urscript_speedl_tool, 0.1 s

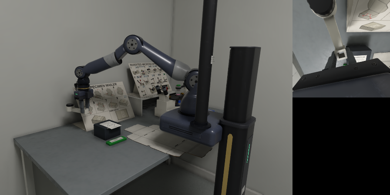R -356 346 1149, 1 100 0, 46 0 89, 32. Base. Camera 1265, 0 22 97, 100 -2 0

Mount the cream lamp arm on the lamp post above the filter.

speedl(in_tool([-0.083, 0.151, -0.162, 0.01, 0.00, -0.30]), a=5)
rq_move(255)
set_base([0.000, 0.000, 0.00])
